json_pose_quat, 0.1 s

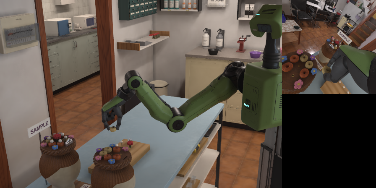R 635 -251 1130, -1 9 -100, 91 -42 -5, 12, tips 15 26 124, 16 62 125, 7 44 63, -10 42 56. Base. Camera 979 1012 1734, -33 -88 -33, -93 36 -3
{"arm": {"position": [0.635, -0.251, 1.130], "rotation": [0.040, -0.843, -0.536, -0.019], "gripper": 0.012, "thumb": [0.015, 0.026, 0.124], "index": [0.016, 0.062, 0.125], "middle": [0.007, 0.044, 0.063], "ring": [-0.010, 0.042, 0.056]}, "base": [0.000, 0.000, 0.000]}

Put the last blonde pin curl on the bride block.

{"arm": {"position": [0.635, -0.185, 1.122], "rotation": [0.024, -0.773, -0.634, -0.019], "gripper": 0.000, "thumb": [0.016, 0.037, 0.122], "index": [0.017, 0.052, 0.122], "ring": [-0.010, 0.042, 0.057]}}
